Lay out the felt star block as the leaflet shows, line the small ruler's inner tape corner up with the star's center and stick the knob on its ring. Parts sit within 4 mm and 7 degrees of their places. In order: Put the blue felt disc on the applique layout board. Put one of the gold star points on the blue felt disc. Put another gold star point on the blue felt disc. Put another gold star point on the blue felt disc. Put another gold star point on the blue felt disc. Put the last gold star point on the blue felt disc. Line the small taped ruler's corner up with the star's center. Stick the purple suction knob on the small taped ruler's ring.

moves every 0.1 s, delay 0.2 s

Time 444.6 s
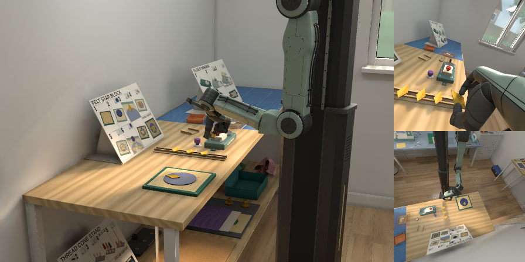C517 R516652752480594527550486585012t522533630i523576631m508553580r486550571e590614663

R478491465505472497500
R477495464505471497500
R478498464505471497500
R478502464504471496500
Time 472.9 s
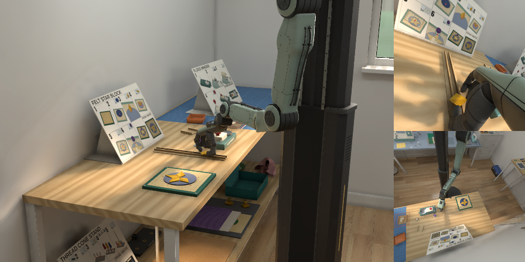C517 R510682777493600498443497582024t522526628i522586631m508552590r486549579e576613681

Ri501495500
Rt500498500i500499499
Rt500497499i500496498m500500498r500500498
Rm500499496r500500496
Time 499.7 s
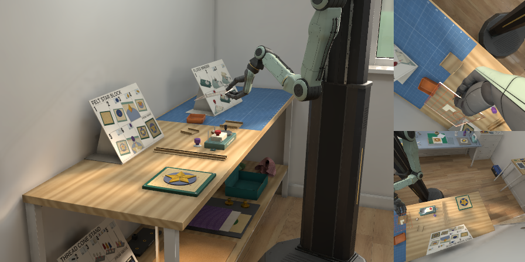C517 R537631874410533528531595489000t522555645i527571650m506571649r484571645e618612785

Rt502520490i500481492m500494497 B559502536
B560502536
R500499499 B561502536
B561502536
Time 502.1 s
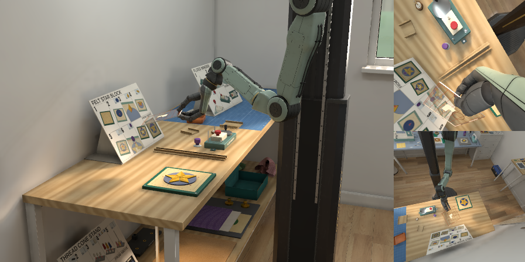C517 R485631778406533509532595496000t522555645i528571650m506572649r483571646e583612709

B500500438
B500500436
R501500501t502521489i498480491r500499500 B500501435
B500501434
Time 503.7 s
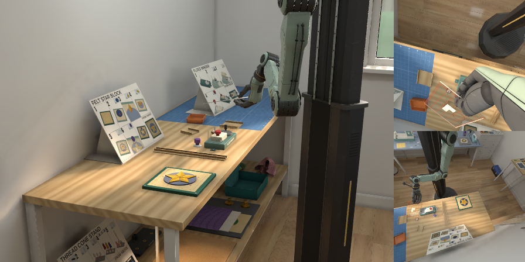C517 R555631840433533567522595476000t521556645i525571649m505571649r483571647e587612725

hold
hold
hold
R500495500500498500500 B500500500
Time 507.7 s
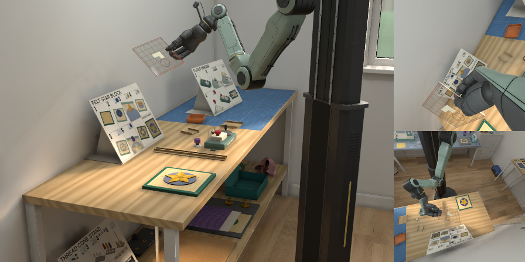C517 R472567793431531434468568566000t522556645i529571650m506572649r483572648e555592757

R487502472511489501500m500494497r500498499
R489503472511490501500
R490503472511490501500
R492503472512489502500
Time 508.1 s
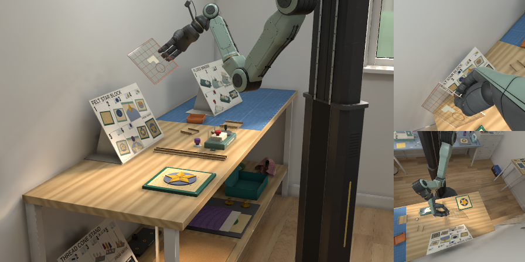C517 R466568780442542430455555570000t522556645i529571650m506572649r483572648e551594751

R493504473512490502500
R495506473511490501500
R496506474512490501500
R496506475512490501500
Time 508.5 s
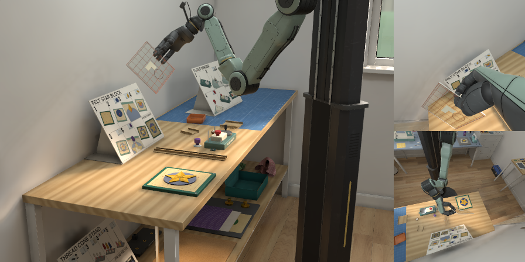C517 R462571768452554431443541571000t522556645i529571650m506572649r483572647e548596745

R497506475512490501500
R498506475512491501500
R499507475512491501500t502522488r500498500
R500507476513490500500
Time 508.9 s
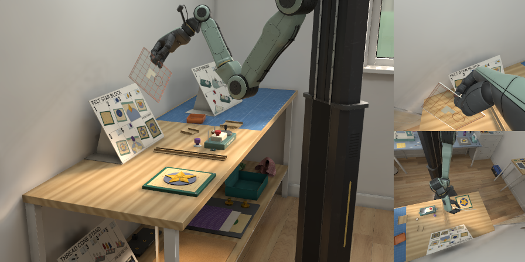C517 R461574757462566436432527568000t522556645i529571650m506572649r483572647e547599738

R501507477513490500500
R501508478512491500500r500501500
R501508478512491500500
R501507478513491500500
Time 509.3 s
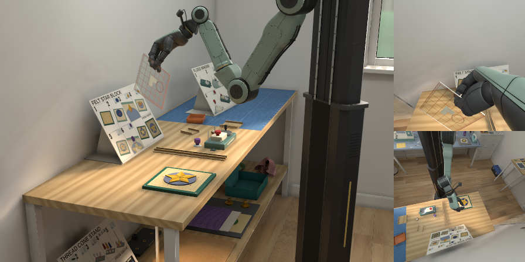C517 R462578747471578445422514561000t522556644i529571650m506572649r483572648e547601732

R502508478513491500500i497479491r500497499
R502508479513491499500
R502509480512491498500
R503509480512490498500
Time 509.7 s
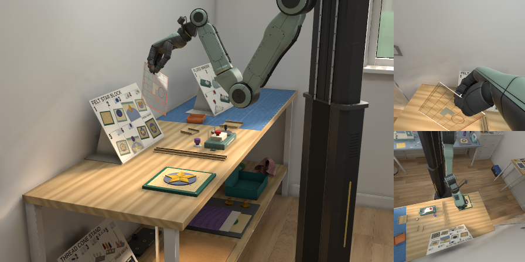C517 R463583738477588459414502552000t522556644i526571650m506572649r483572648e547603724

R503509480513490498500r501500500
R503509480513491498500
R503510480512491498500
R503510481512491497500
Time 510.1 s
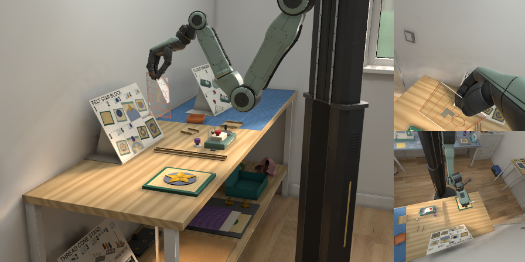C517 R464587730485596475408496539000t521556644i525571650m506572649r484572648e549605718

R504510481512491496500m500493497r499498500
R504511481512490496500
R504511482512490496500r499500500
R504511482512491496500r500503501
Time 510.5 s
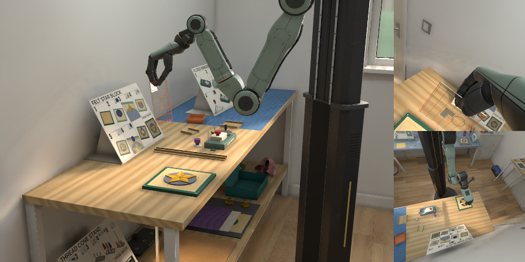C517 R466592722493599492403495524000t521556644i525571650m505571649r483571648e550607711

R504512482511490495500
R504513482511490495500t503519491i502481492m500497499r501495497
R504514482511490495500
R505514482510490494500t503520490i501480492m500495498r500497499
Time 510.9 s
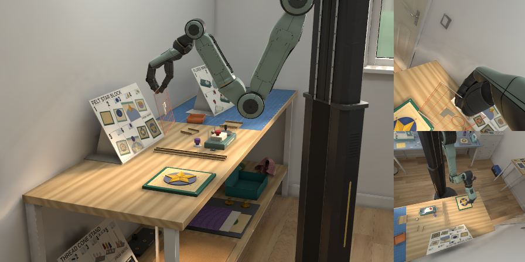C517 R468597715499600510400498508000t521556644i525571650m505572649r483574649e552608706

R505514483510490494500i499479491r500497500
R505515483510490494500
R505514484509490494500r500499500
R503509490505494496500m501495498r500502500
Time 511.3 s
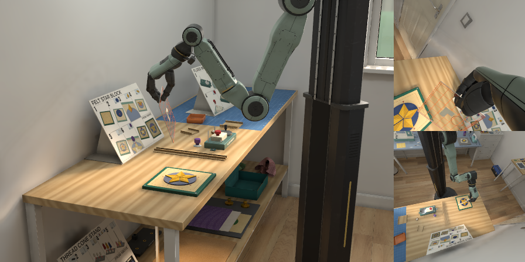C517 R470604708505596527400507493000t521556644i526571650m505572649r483571647e555609701

R501502497502498498500
hold
Rt502519491i501480492m500496499r501492497
R500501499500499500500
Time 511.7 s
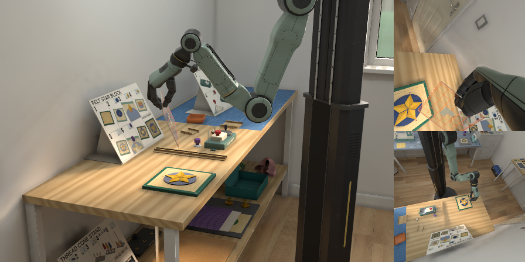C517 R472607705508594534402513487000t521556644i526571650m506572649r483572648e556609700

R502507492504495497500t503520490m500495498r500497499
R504514486508492494500i499479491m500495497r500501500
R505518484509490492500
R506519484508489492500
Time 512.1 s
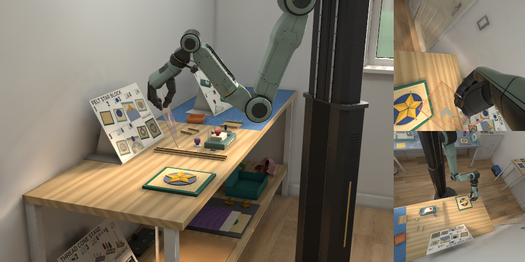C517 R472609703509592538403517482000t522556645i527571650m505571649r483570647e557609698

R506519484508489492500r500497500
R505519485508490491500
R505520486507490491500r500499500
R505521486507490491500r500503501
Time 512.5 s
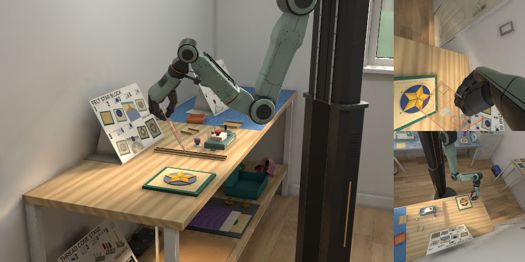C517 R475618696513585552410532470000t522556644i526571650m505571649r483570647e558610695

R505521486507490490500
R505521487507490490500
R504522489507490490500t502519491i500481492m500496499r501495497
R504523490507491489500
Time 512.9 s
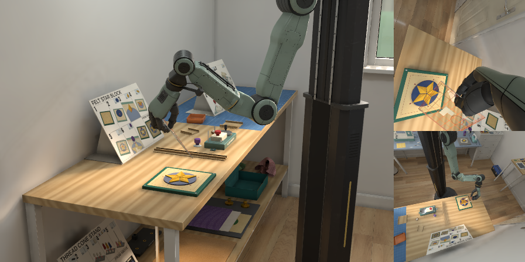C517 R477627691516576563422549462000t521556644i526571650m505572649r483572648e559609693

R504523490506492489500t502520490i500480492m501494498r500497499
R504523490506492488500
R503523491506492488500
R502523493506493488500
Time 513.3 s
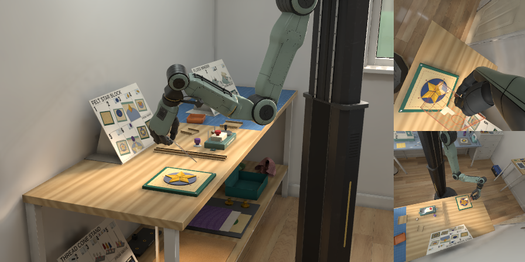C517 R479637687519565573437565458000t522556645i527571650m506571649r483570647e557609690

R502523494507494487500i500479491m500495497r501500500
R501522494507495487500
R501522495506496487500
R501521496506497487500m500494497r500498499
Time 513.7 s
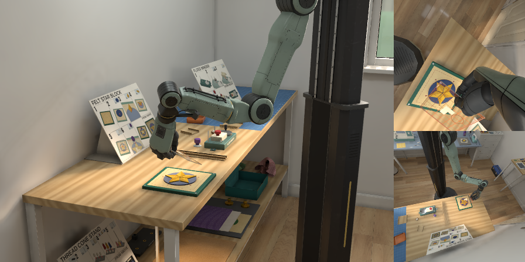C517 R480647684523552582456581461000t522556645i528571650m506571649r484571647e552606686

R500520497506498487500
R500520498506499487500
R500518498505500488500
R500516498505500490500
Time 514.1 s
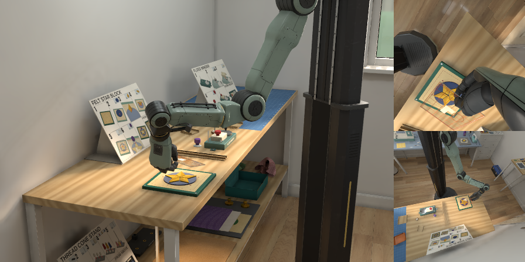C517 R481655683529538588476592469000t522556645i528571650m506572649r484572647e542601680

R500511499503500493500
R500507499501500496500
R500503500500500498500
hold
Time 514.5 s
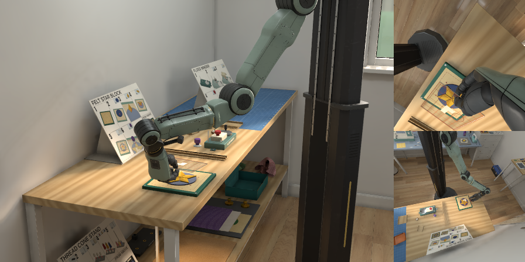C517 R481661682534527590490596475000t522556645i528571650m506572649r484572647e534595676

R500500500500500500500
R500500500
hold
hold
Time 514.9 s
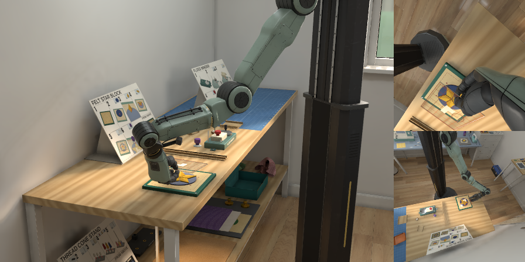C517 R481662682534526590491597476000t522556645i528571650m506572649r484571647e533594676

R500499501498500501500t502521489m500493497
R501499502496500501500
R501500503493500502500
R501500504491499502500
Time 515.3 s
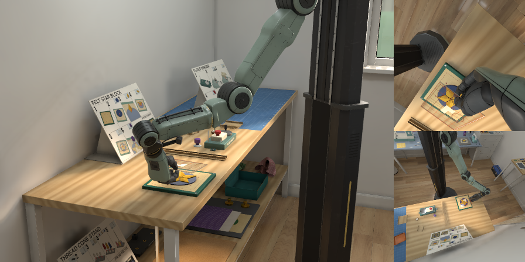C517 R481662682534529589490596472000t522556645i528571650m506571649r484571647e535596677

R501500505491499502500
R500500504491500502500
R500503502494500501500
R501505502497500501500t502517491i498483493m500494497r500499500
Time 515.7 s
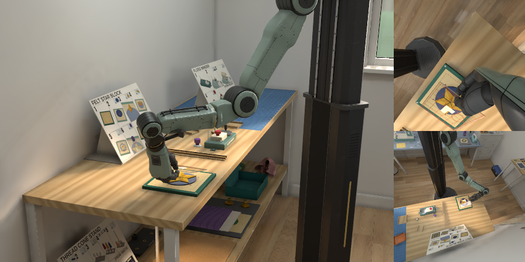C517 R481662684532544584487590458000t522556645i529571650m506571649r484571647e541600683

R500504501t501507497i499493498m500498499
R500501500500500500500t500499500i501500500m500501500r500501500
R500500500i501501500
Rm500501500
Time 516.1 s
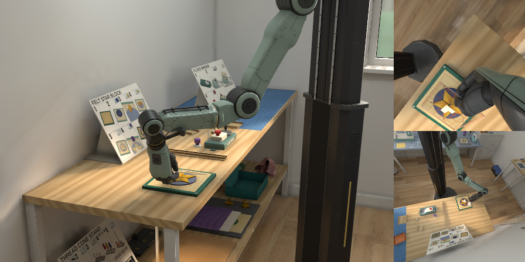C517 R481664684531546583486589456000t522554645i528572650m506572649r484572647e542601684

Rt500499500i500500499m500501500r500502500
Rt500498500i500502500m500503500r500503500
Rt499489502i500506500m500506500r500507499
Rt498485503i499507500m500506500r500506499
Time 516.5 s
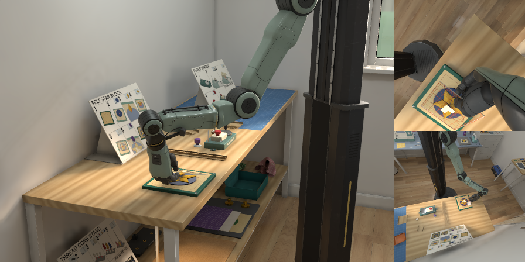C517 R481664684531546583486589456002t522553645i529574650m506574649r484574647e541601684

Rt498486503i498506500m500503501r500504499
Rt498491502r500501499
R500499501t499495501i499499500
R500498501i500497500r500499500
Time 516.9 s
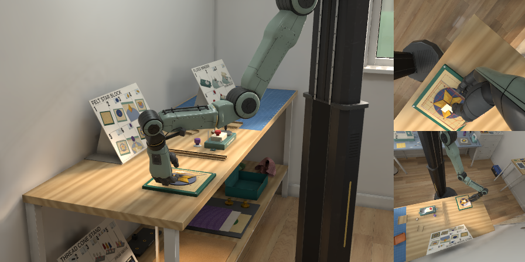C517 R481664684531546583486589456025t520537648i527582650m505580650r484580646e541601684

R501497501i500496500m500499499r500499500
R501497501t500499500m500500499
R500497502
R500497502t500498500i501500500m500501500r500501500
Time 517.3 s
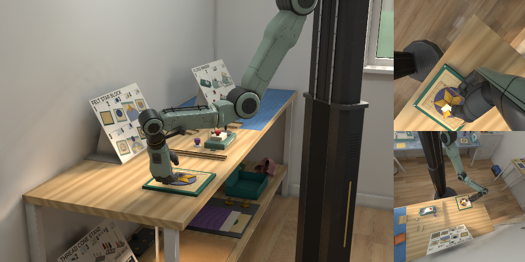C517 R481663685531546583486589456025t520535649i527579650m505579650r484579646e542601684

R501498501498500500500t500495500i501505500m500504501r500505500
R501499501496500501500t500492500i500509499m500508500r500508500
R501502502492501503500t500491500i500511499r500508500
R501505502487501505500t500494500i500509499m500505500
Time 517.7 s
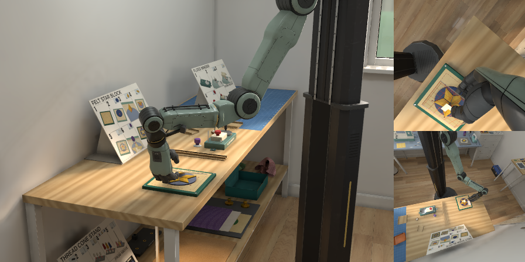C517 R481662685531549582486587453035t519530649i528584650m505584650r484584646e543602685

R501506503485501507500i500503500
R501507504484501507500i500498501
R502508504483501507500
R502509504484501507500
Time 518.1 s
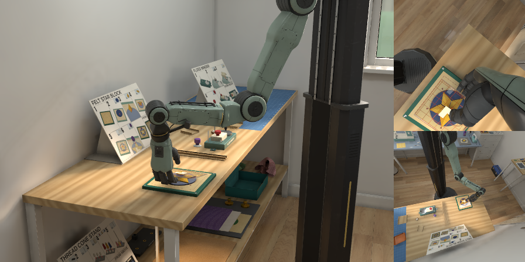C517 R482666686526568568477573435046t519524649i528591650m505589650r484589646e551607692

R502509505484500507500
R502509505484500507500
R502509503486501506500
R500508500489501504500
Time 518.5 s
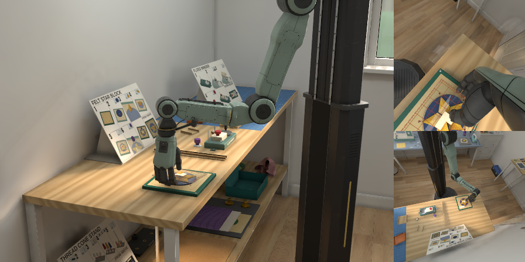C517 R482671687518586548470551420046t519524649i528589650m505589650r484589646e561610699

R498504496493500503500
R498502493
hold
R499500498
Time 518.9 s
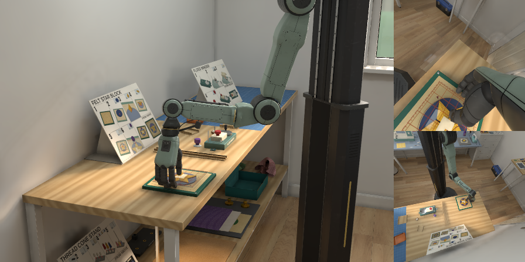C517 R482673685514592538467540415046t519524649i528589650m505589650r484589646e564611700

hold
hold
R500496500
R500492500
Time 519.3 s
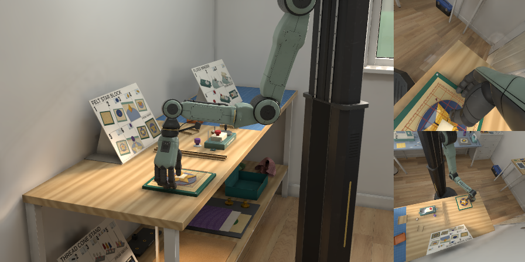C517 R481673684514591538467540415046t519524649i528588650m505589650r484589646e563611700

R501488502499500500500
R502486506496500501500
R504488515491500503500
R508492524487500505500
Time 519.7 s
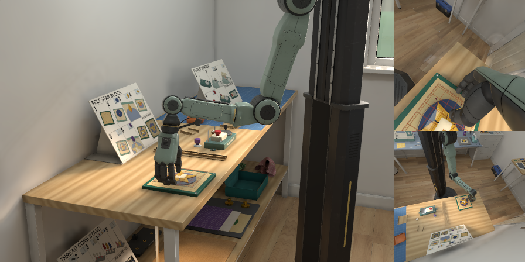C517 R481668685513593535467538414046t519524649i528588650m505589650r484589646e564611701

R510495530485500506500
R510497532484500506500
R511499533483500506500
R511500533483500506500
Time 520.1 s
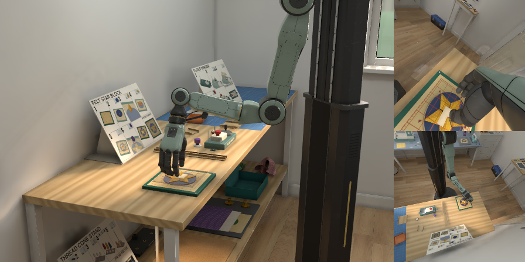C517 R485665696505599513465514408046t519524649i528588650m505589650r484589646e572613705

R510502533483501506500
R510505532483501506500
R510506531484500505500
R508506529486500505500
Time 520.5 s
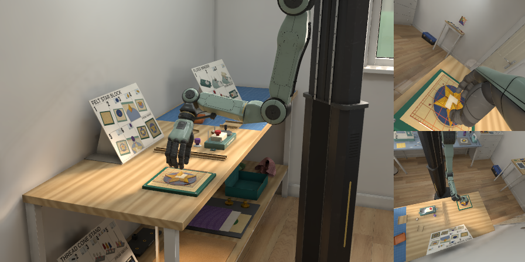C517 R489666710494599486464485408046t519524649i528588650m505589650r484589646e575613709

R506508521489500504500
R504510512493500502500
R501511505
R501511500
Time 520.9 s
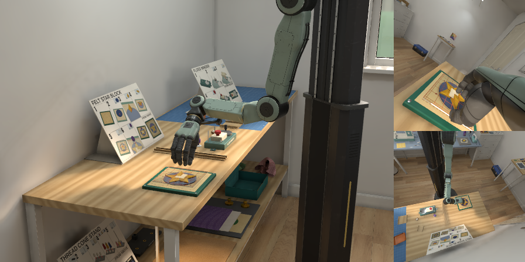C517 R492669718488594468466466413046t519524649i528588650m505589650r484589646e572612715

R500509499
R500506500
hold
hold
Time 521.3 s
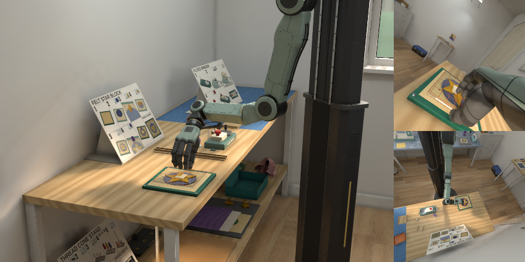C517 R492673718488594468466466412046t519524649i528588650m505589650r484589646e572612715

hold
R500499499
R499498498499499500500
R499498497
R498499496
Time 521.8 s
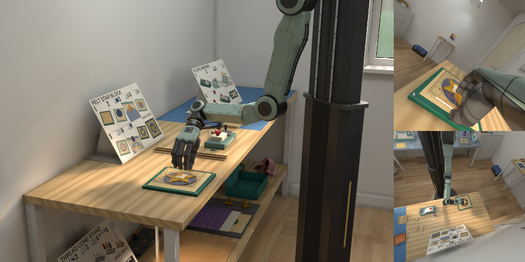C517 R492673719488594468466466412045t519524649i528588650m505589650r484589646e572612715

R498500495
R499500496
R499500497
R499500498500500501500
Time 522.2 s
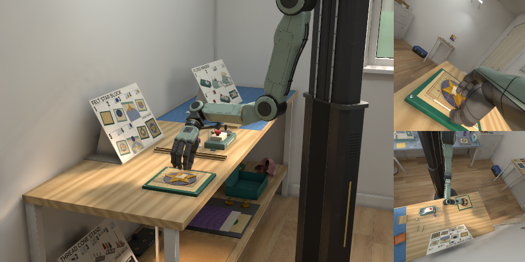C517 R491673717488594468466466412046t519524649i528588650m505589650r484589646e571612715

hold
R500500500
Rt500501500
hold
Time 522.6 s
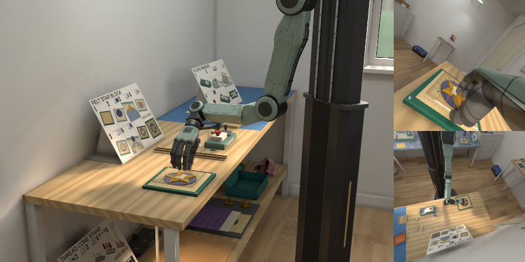C517 R491673716488594468467465412046t519524649i528588650m505589650r484589646e572612714

hold
R501499502
R502497505
R503490508
R504484509
R503484508
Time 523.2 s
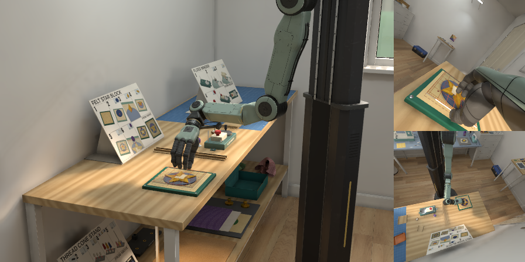C517 R492671718488594468467465412045t519524649i528588650m505589650r484589646e572612715

R502488505
R501494503
hold
R500500500
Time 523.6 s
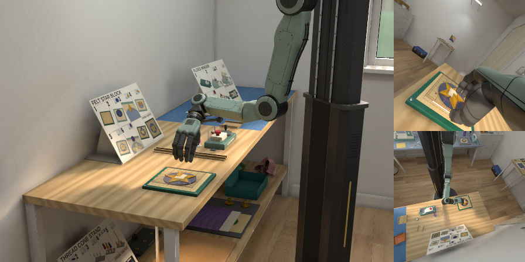C517 R493665721487594468467465412045t519524649i528588650m505589650r484589646e572612715

hold
R500499500t500498500i500501500m500501500r500502500
R500496501502500500500t500496500i500503500m500503500r500504500
R501493503503501501500
R502488508505502503500
R503485514509502505500
